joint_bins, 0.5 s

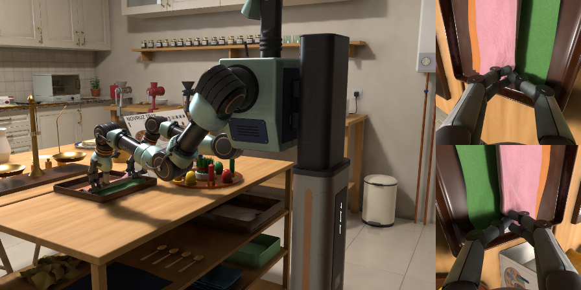R joints 39 -13 67 -5 -80 3, 706 -104 804, 44 13 -89, 90 0 44, 0, tips 0 -4 144, 12 7 147, -12 7 143. L joints 39 -14 66 -7 -79 5, 706 90 805, 44 -13 -89, -90 0 -44, 0, tips 0 8 145, 12 -2 146, -12 -2 146. Torso joints 627. Base. Camera -473 1122 1226, 52 -83 -18, -85 -53 0

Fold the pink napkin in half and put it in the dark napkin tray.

126 126 133 125 115 130 0 128 128 128 128 128 128 128 128 128 126 127 133 126 116 128 0 128 128 128 128 128 128 128 128 128 128 128 128 128
